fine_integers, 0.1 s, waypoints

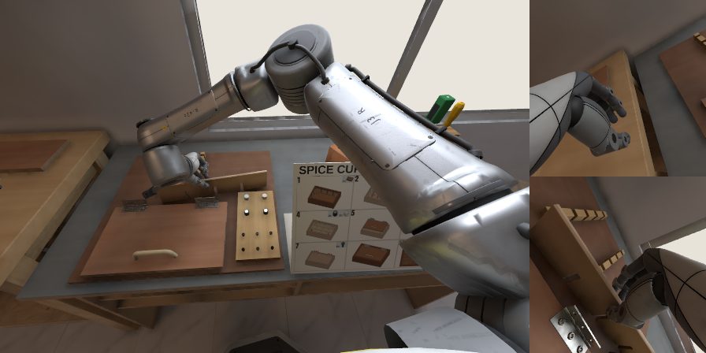R 627 72 83, 10 -37 -92, 99 14 5, 17, tips 16 34 134, 26 67 136, 7 68 135, -11 44 71. L 567 531 222, 0 0 -100, -100 -8 0, 24, tips 15 -30 134, 26 -70 135, 6 -70 136, -11 -44 71. Base. Head -13 46. Camera 134 -15 584, 67 -16 -72, -23 -97 0
62656,7192,8283,18381,21003,-3105,1732,1577,3381,13450,2559,6706,13550,676,6761,13541,-1102,4377,7108,56671,53137,22196,23129,-21256,-52,2425,1519,-2992,13383,2607,-7041,13550,645,-7034,13558,-1061,-4368,7124,0,0,0,-2281,8021

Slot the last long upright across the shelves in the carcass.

62634,7188,8344,18279,21072,-3104,2917,1494,2787,13448,2560,7333,13551,674,7349,13544,-1101,4324,7020,56719,53125,22242,23313,-21085,-41,2480,1487,-3006,13380,2537,-7136,13473,643,-7093,13462,-1062,-4376,7042,-7,-2,-6,-2161,8028
